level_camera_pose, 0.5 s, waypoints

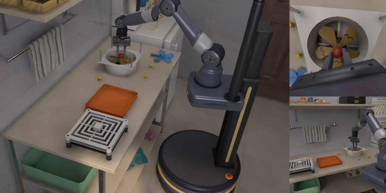R -84 994 1833, 0 100 0, -100 0 -9, 30. Base. Camera 1087, 4 58 81, 100 -7 0
R479749708500600500400500491030 B500500500

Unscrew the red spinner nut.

R479749708500600499438499421041
